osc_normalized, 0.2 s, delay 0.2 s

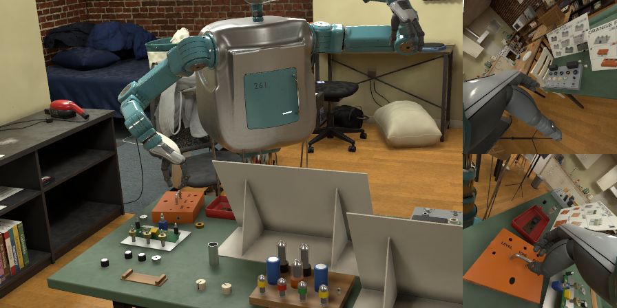R 181 -385 105, -1 -1 -100, 70 71 -1, 24, tips 15 28 124, 24 66 126, 6 66 125. L 415 315 492, 0 0 -100, -100 0 0, 96, tips 15 12 123, 21 -106 124, 4 -106 125. Base. Camera 1996 -953 807, -88 37 -31, 41 91 -6

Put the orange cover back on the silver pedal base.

[-0.010, 0.010, -0.085, 0.001, 0.000, -0.009, 0.50, 0.000, 0.000, 0.000, 0.000, 0.000, 0.000, 0.000, 0.000, 0.000, 0.000, 0.000, 0.000, 0.000, 0.000, 0.000, -1.00, 0.000, 0.000, 0.000, 0.000, 0.000, 0.000, 0.000, 0.000, 0.000, 0.000, 0.000, 0.000]
